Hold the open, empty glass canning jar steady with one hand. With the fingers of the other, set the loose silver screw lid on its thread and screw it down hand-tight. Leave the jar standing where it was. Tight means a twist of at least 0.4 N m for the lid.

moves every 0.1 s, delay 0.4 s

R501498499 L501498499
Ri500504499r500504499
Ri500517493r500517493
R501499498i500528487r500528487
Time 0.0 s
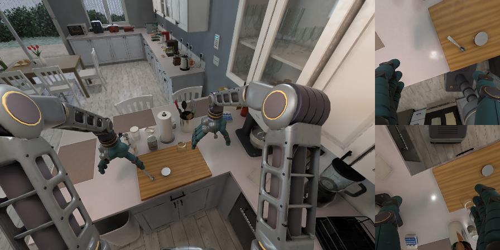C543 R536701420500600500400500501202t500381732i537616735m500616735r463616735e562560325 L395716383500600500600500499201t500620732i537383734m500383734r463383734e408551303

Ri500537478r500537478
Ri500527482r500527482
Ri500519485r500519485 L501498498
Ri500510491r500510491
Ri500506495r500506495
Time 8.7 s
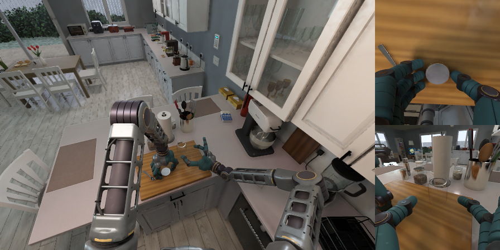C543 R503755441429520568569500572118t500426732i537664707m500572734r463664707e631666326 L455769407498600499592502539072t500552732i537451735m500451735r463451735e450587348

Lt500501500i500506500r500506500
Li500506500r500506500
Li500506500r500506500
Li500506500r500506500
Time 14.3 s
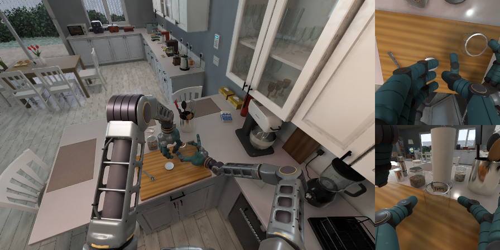C543 R490759453429521567569500572116t500427732i537664707m500571734r463664707e618671336 L466737427500600500589500546009t500524732i537491735m500487735r463491735e454577342

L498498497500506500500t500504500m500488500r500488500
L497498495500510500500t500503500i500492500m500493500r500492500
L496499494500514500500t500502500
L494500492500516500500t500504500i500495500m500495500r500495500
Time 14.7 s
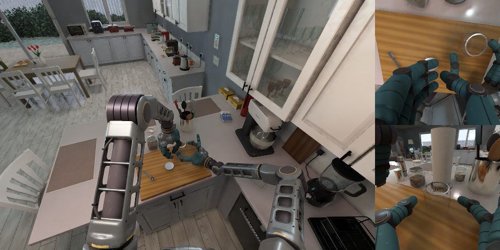C543 R490759453429521567569500572116t500427732i537664707m500571734r463664707e618671336 L466737427500600500589500546003t500520732i537489735m500489734r463489734e454577341

L493502490500517500500t500505500i500495500
L493505488500517500500t500505500i500494500m500494500r500494500
L493509488500517500500t500504500
L493512490500517499500t500505500i500495500m500495500r500495500
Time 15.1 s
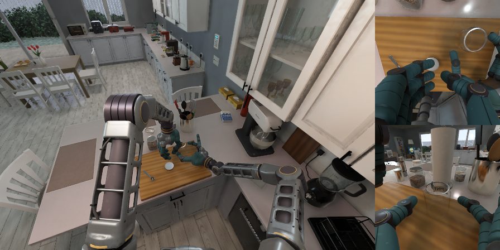C543 R490759453429521567569500572116t500427732i537664707m500571734r463664707e618671336 L465737426500600500595500530016t500524732i537479735m500480734r463479734e451576341

L495515491500517499500t500505500
L496516494500516500500t500505500i500495500m500495500r500495500
L498517495500516500500t500504500
L498517497500517500500t500505500i500495500m500495500r500495500
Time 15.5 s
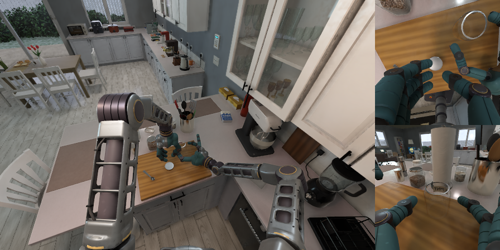C543 R490759453429521567569500572116t500427732i537664707m500571734r463664707e618671336 L462740422500600500600500506027t500529732i537473735m500473734r463473734e446576341

L498518497500517500500t500504500
L499517498500516500500t500505500i500495500m500495500r500495500
L499516498500516500500t500504500i500497500r500497500
L500515499500516499500t500505500i500495500m500495500r500495500
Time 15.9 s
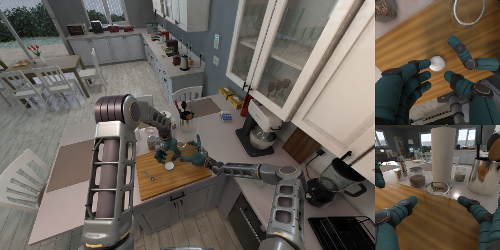C543 R490759453429521567569500572116t500427732i537664707m500571734r463664707e618671336 L461748420500600500598500482038t500535732i537468735m500468735r463468735e443580344

L500513499501515499500i500497500m500497500r500497500
L499511499501511499500t500505500i500495500m500495500r500495500
L499509498500506500500t500509500i500491500m500491500r500491500
L499507499500503500500t500514500i500486500m500486500r500486500
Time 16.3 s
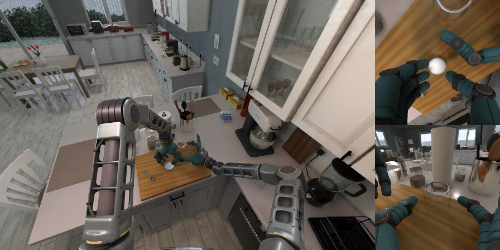C543 R490759453429521567569500572116t500427732i537664707m500571734r463664707e618671336 L461756419499600499591500458048t500540732i537463735m500463735r463463735e441586347

L500506499t500517500i500483500m500483500r500483500
L499504499
Le496508504
L499499499
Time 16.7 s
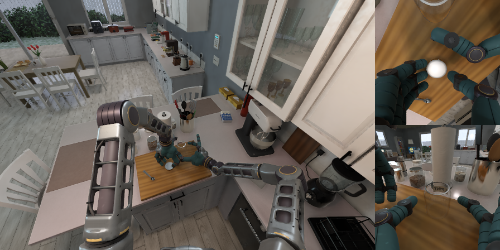C543 R490759453429521568569500572116t500427732i537664707m500571734r463664707e618671336 L461761419500600499584500446062t500547732i537456735m500456735r463456735e440589349

hold
hold
hold
hold
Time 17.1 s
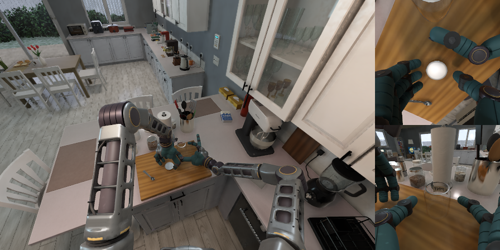C543 R490759453429521567569500572116t500427732i537664707m500571734r463664707e618671336 L461763419500600500584500445090t500561732i537442735m500442735r463442735e439590349

L500499499
L501499499
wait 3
Lt500497500i500503500m500503500r500503500
L499501499501499501500i500502500m500501500r500502500
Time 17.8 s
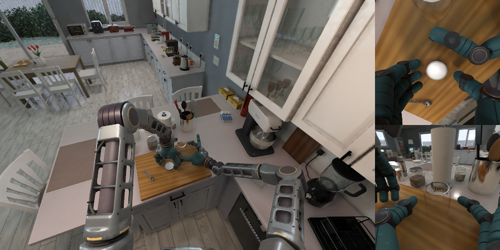C543 R490759453429521567569500572116t500427732i537664707m500571734r463664707e618671336 L461763420500600500584500445091t500561732i537441735m500441735r463441735e439591349

L499503499i500503500m500503500r500503500
L499504499t500497500
L498504500t500499500r500501500
L498504500
L498504499
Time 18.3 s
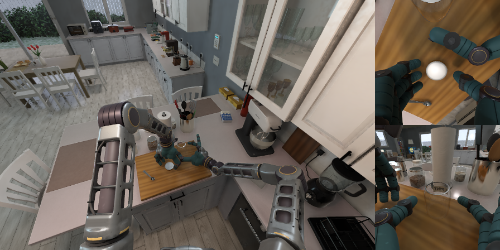C543 R490759453429521567569500572116t500427732i537664707m500571734r463664707e618671336 L461764420499600500584501446088t500559732i537443735m500443735r463443735e440591350

L499503499
L499502499
L500501499
L499502499
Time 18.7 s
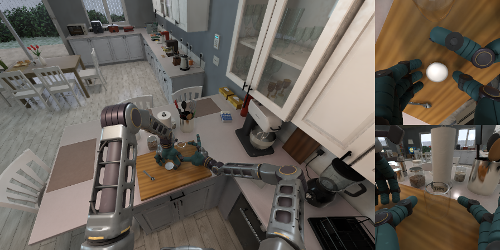C543 R490759453429521567569500572116t500427732i537664707m500571734r463664707e618671336 L461766420499600500584501446086t500558732i537444735m500444735r463444735e440593350

L500502499
L499502499
L500502499
L499502498
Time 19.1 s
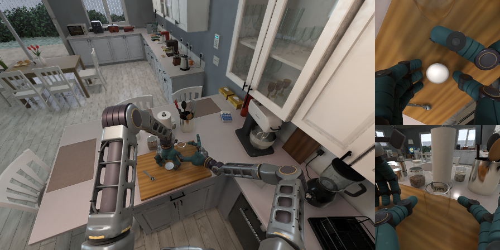C543 R490759453429521567569500572116t500427732i537664707m500571734r463664707e618671336 L461767420499600500584501446085t500558732i537444735m500444735r463444735e441594351

L500502498
L499501499
L499498499
hold
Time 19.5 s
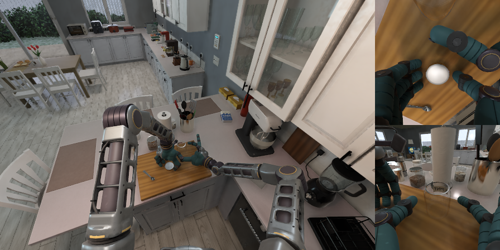C543 R490759453429521567569500572116t500427732i537664707m500571734r463664707e618671336 L461769420499600500584501446085t500558732i537444735m500444735r463444735e441595352

hold
hold
hold
hold
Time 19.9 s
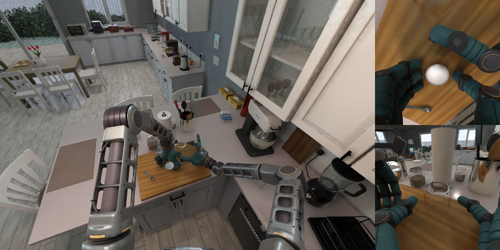C543 R490759453429521567569500572116t500427732i537664707m500571734r463664707e618671336 L461769420499600501584501446085t500558732i537444735m500444735r463444735e441595352

Li500501500r500501500
Lt500495500i500505500m500505500r500505500
hold
Lt500495500i500505500m500505500r500505500
Lt500495500i500505500m500505500r500505500
Lt500495500i500505500m500505500r500505500
Lt500495500i500506500m500505500r500505500
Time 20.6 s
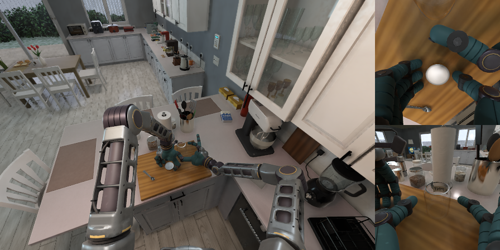C543 R490759453429521567569500572116t500427732i537664707m500571734r463664707e618671336 L461769420499600501584501446079t500556732i537448735m500447735r463447735e441595351

Lt500495500i500506500m500505500r500505500
L500499499t500495500i500506500m500505500r500505500
Lt500500499i500506500m500501500r500505500
Li500506500r500505500
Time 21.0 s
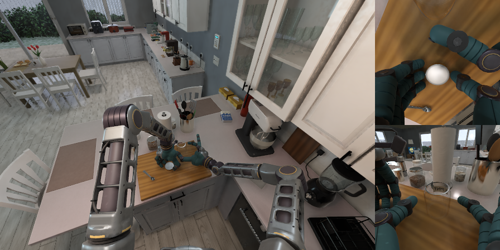C543 R490759453429521567569500572116t500427732i537664707m500571734r463664707e618671336 L461769420499600501584501446069t500550732i537454735m500453735r463453735e441595352

Lt500501500i500506500r500505500
Li500506500r500505500
Li500505500r500505500
Li500506500r500505500
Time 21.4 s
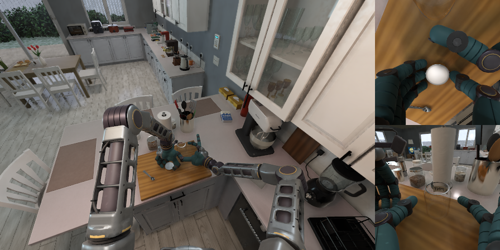C543 R490759453429521567569500572116t500427732i537664707m500571734r463664707e618671336 L461769420499600501584501446068t500550732i537462735m500454735r463459735e441595352

Li500505500r500505500
Li500505500r500505500
Li500505500r500505500
Li500505500r500505500
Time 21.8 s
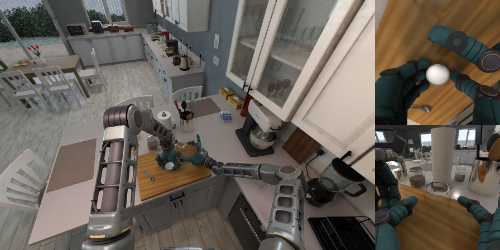C543 R490759453429521567569500572116t500427732i537664707m500571734r463664707e618671336 L461769420499600501584501446068t500550732i537467735m500454735r463465735e441595352

Li500506500r500505500
Li500501500r500505500
Lt500497499i500501499m500502499r500501499
Lt500494499i500502499m500503499r500501499
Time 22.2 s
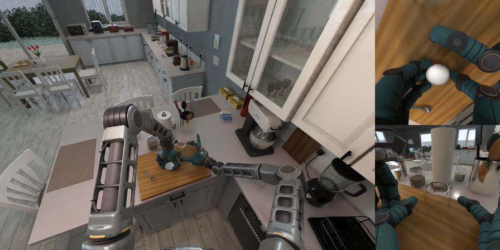C543 R490759453429521567569500572116t500427732i537664707m500571734r463664707e618671336 L461769420499600501584501446069t500551732i537474735m500454735r463471735e441595352

Lt500492498i500503498m500504499
Li500503499r500502499
L499498499r500503499
L499496499
L499492499t500494499
L500489499
L500485498
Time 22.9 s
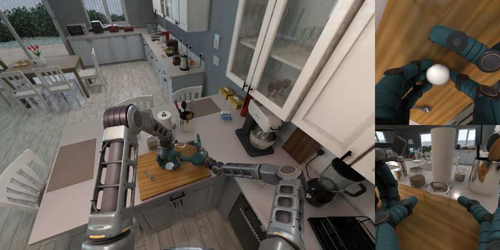C543 R490759453429521567569500572116t500427732i537664707m500571734r463664707e618671336 L461769420499600500584501446066t500549732i537474734m500455734r463471734e441595352

L500481498
L499483499
L499490499
hold
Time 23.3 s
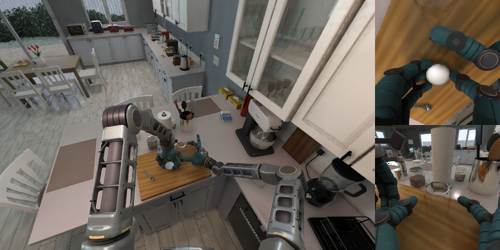C543 R490759453429521567569500572116t500427732i537664707m500571734r463664707e618671336 L461766420499600501584501446066t500549732i537474734m500455734r463471734e441592350

hold
hold
hold
R499498499 L500493499500497500500
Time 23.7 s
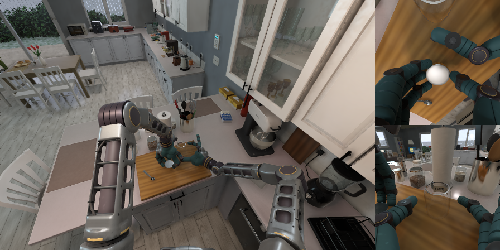C543 R490759453429521567569500572116t500427732i537664707m500571734r463664707e618671336 L461762420499600501584501446066t500549732i537474734m500455734r463471734e440589349

R498498500 L500487500500493499500
R497498501 L501476502500488499500
R495498502 L501467503500484499500
R495498503 L504458505499483500500
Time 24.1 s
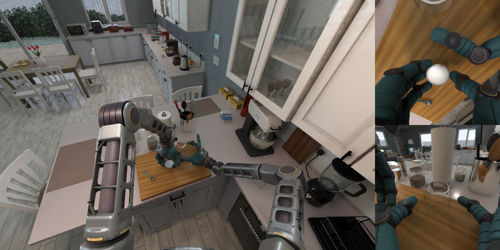C543 R490759453429521567569500572116t500427732i537664707m500571734r463664707e618671336 L461762420499600500584501446066t500549732i537474734m500455734r463471734e440589349

R495499503 L505453508499482500500
R495499504 L508453514499482500500
R494499504t500502500m500497500 L511457519499482501500
R495499503t500503500i500499501m500495500r500499501 L516465526499483501500e516506505
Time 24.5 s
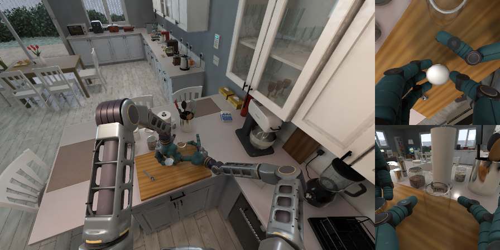C543 R489759454429521567569500573116t500427732i537664707m500571734r463664707e617672337 L461751421501600501593500463066t500549732i537474734m500455734r463471734e441582344

R497499502t500502500i500500499m500498500r500500499 L519474533500483501500
R498499502i500499500m500498500r500499500 L521487539500483500500
R497499501t500506500i500496503m500490500r500496503 L523497540500483500500
R497499501t500502500i500501499m500498500r500501499 L523504539501483499500
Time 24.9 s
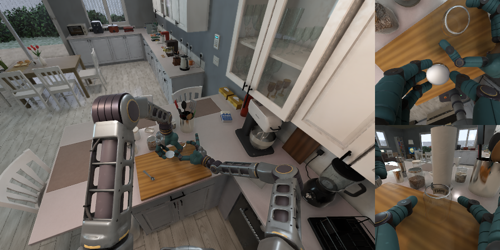C543 R487759456429521567569500573114t500427732i537664707m500570734r463664707e614673339 L465734428500600500599500488066t500549732i537474734m500455734r463471734e447577341

Rt500507500m500494500 L521507536502483498500
Rt500510500m500492500 L517509531503482497500
Rt500512500m500488500 L514510525503482497500
Rt500512500m500488500 L510511518503483497500
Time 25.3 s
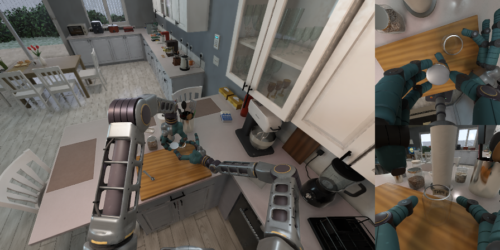C543 R486760457429521567569500572105t500431732i537662708m500563734r463662708e613673339 L474729443500600499599500513066t500549732i537474734m500455734r463471734e455589348

Rt500512500m500488500 L506511512503484497500
Rt500512500m500489500 L502509507504487497500
Rt500503499i500500501m500495499r500500501 L500506502504491497500
Rt500509498i500495505m500483496r500495505 L500502499503495498500
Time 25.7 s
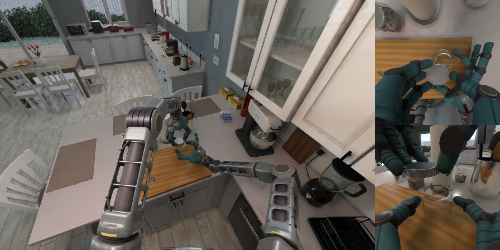C543 R486760457429521568569500572086t500440732i537663707m500554734r463663707e613673339 L481733456503600500592497538066t500549732i537474734m500455734r463471734e460601354

Rt500516496i500490508m500471492r500490508
Rt500519495i500490508m500469491r500490508
Rt500521495i500490508m500468491r500490508 L499498499
Ri500490507r500490507
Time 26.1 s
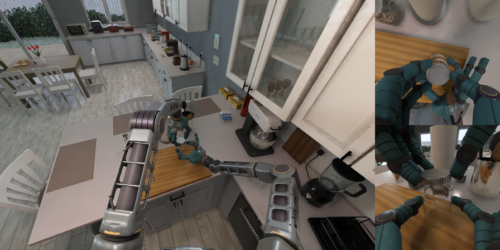C543 R486760457429521567569500572077t500446732i537664706m500551735r463664706e613673339 L482737459507600504584492553066t500549732i537474734m500455734r463471734e460601354

Ri500489507r500489507
R499497498i500489507r500489507
R499496497i500489507r500489507
Ri500489506m500468492r500489506 L499498498
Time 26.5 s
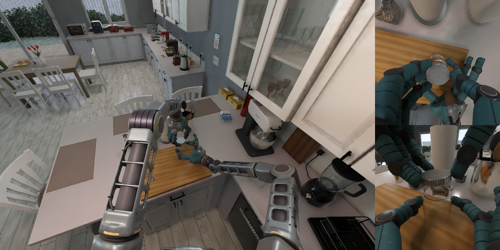C543 R485760457429521567569500572075t500447732i537652716m500549734r463652716e613673339 L482737459507600505584491554066t500549732i537474734m500455734r463471734e460601354

R498496498i500489506r500489506
Ri500490505r500490505
Ri500491504r500491504
L499499499
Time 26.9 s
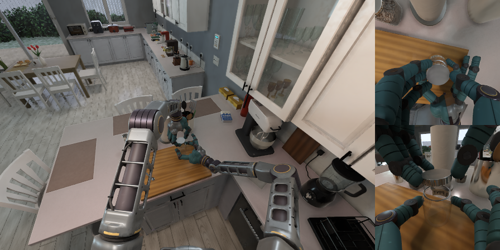C543 R485760457429521567569500572075t500447732i537636726m500549734r463636727e613673339 L482737459507600505584491554066t500549732i537474734m500455734r463471734e460601354

L498503497499500499500
L498508496498500498500
L498509496
L499506498
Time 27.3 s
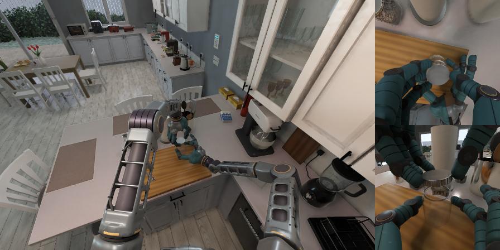C543 R485759457429521567569500572075t500447732i537626731m500549734r463626731e613673339 L482737459507600505584491554066t500549732i537474734m500455734r463471734e460601354

L499503498
R500497498 L499501498
L500501499
L501500500
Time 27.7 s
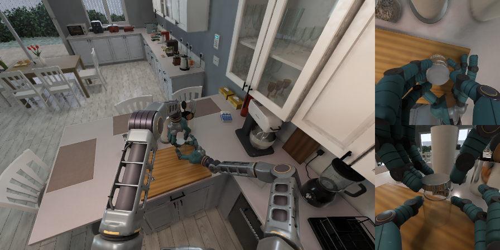C543 R485759457429521567569500572075t500447732i537624732m500549734r463624732e613673339 L482740458509600503584491554066t500549732i537474734m500455734r463471734e459603355

L501500500500500501500
L501500500499500502500
L501501499498500503500
L501502499498500504500
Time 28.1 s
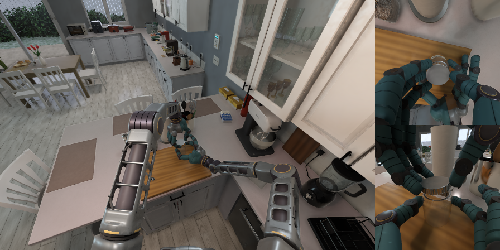C543 R485759457429521567569500572075t500447732i537624732m500549734r463624732e613673339 L482742458509600503584491554066t500549732i537474734m500455734r463471734e459604355

L501502499498500504500
L501502499498501504500
L500503499498501503500
L499503498
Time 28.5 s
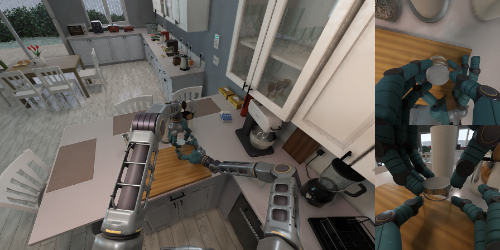C543 R485760457429521567569500572075t500447732i537624732m500549734r463624732e613673339 L483742458506600501584494554066t500549732i537474734m500455734r463471734e462608356

L499502498
hold
hold
L499499498
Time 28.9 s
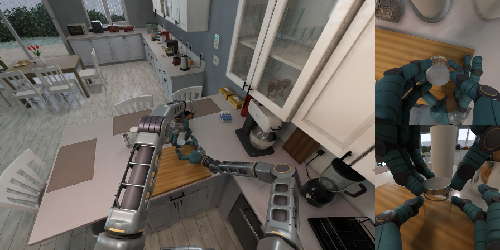C543 R485760457429521567569501572075t500447732i537624732m500550734r463624732e613673339 L483743459502600498584500554066t500549731i537474734m500455734r463471734e465612357

L499497498
R499498499 L499495498
R499499498 L500492498
R499500498 L500490498
